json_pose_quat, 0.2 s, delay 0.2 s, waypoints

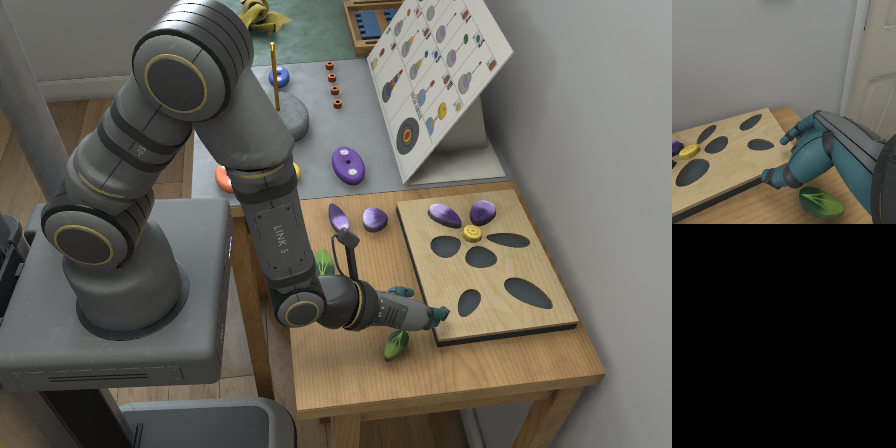R 461 -7 64, 47 62 -63, 80 -60 0, 27, tips 12 12 105, 12 66 106, 5 37 63. Base. Camera 314 -514 778, 3 68 -73, 100 -4 0
{"arm": {"position": [0.461, -0.007, 0.064], "rotation": [0.191, -0.809, -0.402, -0.384], "gripper": 0.027, "thumb": [0.012, 0.012, 0.105], "index": [0.012, 0.066, 0.106], "middle": [0.005, 0.037, 0.063]}, "base": [0.000, 0.000, 0.000]}

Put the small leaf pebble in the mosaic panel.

{"arm": {"position": [0.408, -0.067, 0.052], "rotation": [0.225, -0.771, -0.463, -0.375], "gripper": 0.026, "middle": [0.005, 0.036, 0.062]}, "base": [0.000, 0.001, 0.000]}
